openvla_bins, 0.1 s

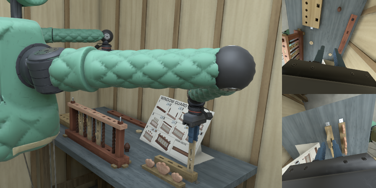R 231 202 1277, -5 97 22, -74 12 -66, 23. L -237 -177 1936, -5 97 22, 74 -12 66, 30. Base. Camera 666, 5 -97 -22

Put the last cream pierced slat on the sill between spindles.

128 128 128 128 128 128 0 128 128 128 128 128 128 70 128 128 128
